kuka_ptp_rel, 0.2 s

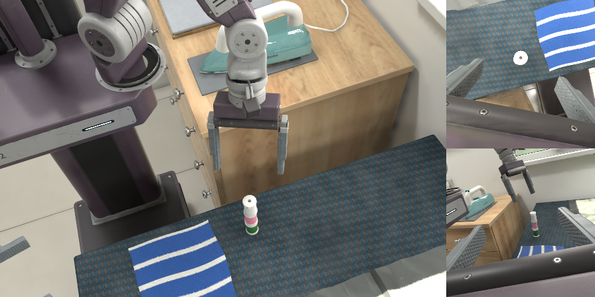R joints 14 68 72 63 105 32, 437 -52 275, -28 96 -8, 96 29 4, 110. L joints 45 17 131 37 30 77, 332 345 212, 28 -14 -95, -45 -89 0, 110. Torso joints 678. Camera 810 219 954, -58 10 -81, 31 95 -10

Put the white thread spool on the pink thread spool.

END
